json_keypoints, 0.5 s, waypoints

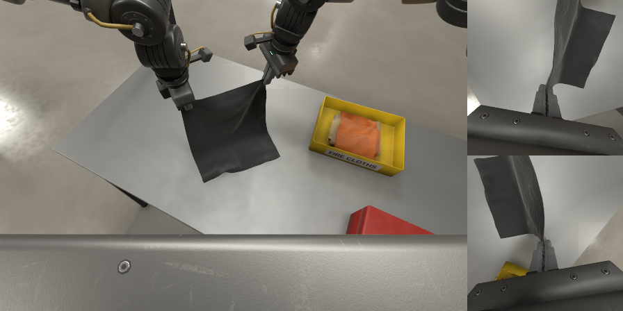R 626 -98 224, 15 16 -98, 90 39 20, 2. L 527 129 223, 22 -2 -97, -90 -39 -20, 2. Base. Head 0 61. Camera 116 1 671, 48 0 -87, 0 -100 0
{"right": {"points": [608.1, -117.4, 341.4, 615.8, -102.8, 222.1, 635.5, -94.2, 226.4]}, "left": {"points": [500.0, 131.9, 340.2, 516.8, 125.2, 221.0, 536.6, 133.7, 225.4]}, "base": [0.0, 0.0, 0.000], "head": [0.001, 1.065]}

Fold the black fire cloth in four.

{"right": {"points": [625.0, -110.3, 310.5, 631.6, -95.7, 191.1, 649.7, -87.8, 194.8]}, "left": {"points": [517.9, 139.1, 310.0, 533.5, 132.1, 190.8, 551.6, 139.8, 194.4]}}
